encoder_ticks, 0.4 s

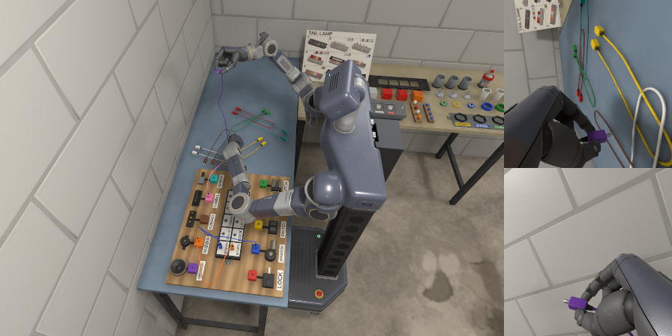R joints 73 78 -39 101 104 -55 48, 492 -252 554, 35 88 -31, 90 -22 38, 3, tips 16 33 124, 16 58 125, 6 45 63, -10 43 56, -22 42 51. L joints -11 62 -82 58 85 -26 -89, 487 -282 77, 61 -43 -67, 58 82 0, 2, tips 15 -34 124, 16 -57 126, 6 -44 65, -10 -41 57, -21 -40 52. Torso joints 649. Base. Camera 241 778 1289, 7 -61 -79, -99 -12 0
2884,2930,1600,3199,3230,1426,2596,3,16,33,124,16,58,125,6,45,63,-10,43,56,-22,42,51,1926,2751,1110,2707,3015,1754,1039,2,15,-34,124,16,-57,126,6,-44,65,-10,-41,57,-21,-40,52,649,0,0,2048

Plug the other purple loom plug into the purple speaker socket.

2849,2842,1584,3231,3227,1398,2303,0,16,41,121,17,51,123,6,45,63,-10,43,56,-21,41,52,2099,2783,1062,2910,2747,1726,1390,0,17,-53,117,19,-40,118,6,-45,63,-11,-42,56,-21,-42,51,649,0,0,2048
